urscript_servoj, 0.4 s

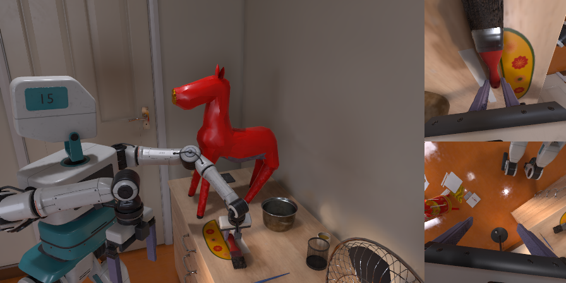R joints 129 34 -115 74 -60 98 -145, 516 -241 322, 0 0 -100, 0 100 0, 128. L joints 92 27 -125 56 -82 90 -26, 514 379 18, -30 39 -87, -79 -61 -1, 33. Torso joints 264. Camera 1031 -807 980, -42 83 -37, 89 45 -1
servoj([2.2468, 0.5889, -1.9992, 1.2894, -1.0394, 1.7078, -2.5248]) # right
rq_move(0) # right
servoj([1.6142, 0.4733, -2.1841, 0.9836, -1.4262, 1.5713, -0.4473]) # left
rq_move(190) # left
set_torso([0.264])

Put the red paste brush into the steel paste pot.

rq_move(202) # left
